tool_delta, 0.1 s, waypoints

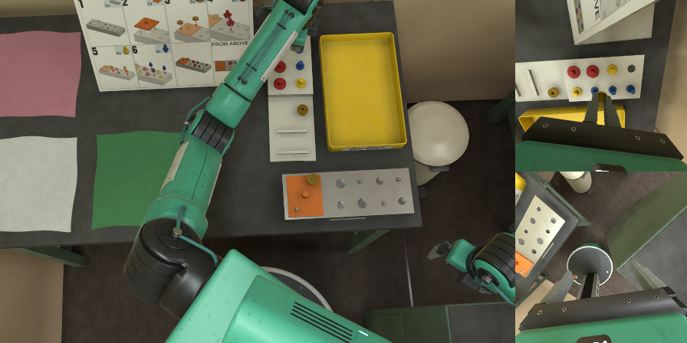R 413 1127 91, 0 100 0, 82 0 -57, 110. L 100 1257 673, 0 100 -1, 22 1 98, 12. Base. Camera 2221, 0 97 26, 100 0 0

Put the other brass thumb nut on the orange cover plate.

R500500500 L541564505499500476488 B500499500
